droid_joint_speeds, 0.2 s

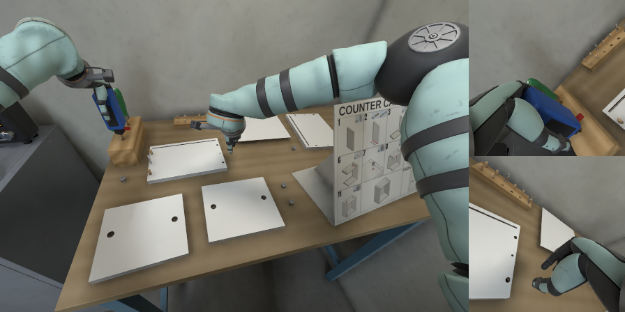R joints 124 46 -115 95 -125 80 -94, 599 -135 77, 0 -1 -100, 86 -51 1, 9, tips 12 24 105, 13 55 105, 5 37 62. L joints 96 47 -56 64 91 -92 64, 706 192 172, 0 0 -100, -100 0 0, 66, tips 13 0 105, 18 -78 105, 4 -78 105. Torso joints 195. Base. Head -14 32. Camera 180 -21 440, 71 -21 -68, -24 -97 5

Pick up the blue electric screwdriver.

[0.00, 0.00, 0.00, 0.00, 0.00, 0.00, 0.00, 0.89, 0.000, 0.000, 0.000, 0.000, 0.000, 0.000, 0.000, 0.000, 0.000, 0.00, 0.00, 0.00, 0.00, 0.00, 0.00, 0.00, 0.25, 0.000, -0.021, 0.000, 0.000, 0.023, 0.000, 0.000, 0.026, 0.000, 0.000, 0.000, 0.000, 0.00, 0.00, 0.00]
